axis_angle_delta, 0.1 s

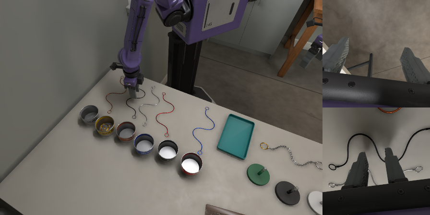R 196 -497 42, 0 0 -100, -76 65 0, 32. L 520 197 198, 0 0 -100, 0 100 0, 94. Camera 799 -687 753, -53 29 -80, 48 88 0

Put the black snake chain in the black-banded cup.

right position: -0.1 0.2 -0.1; rotation: 0.55 0.74 -0.39 0.2
left position: 0.0 0.0 0.0
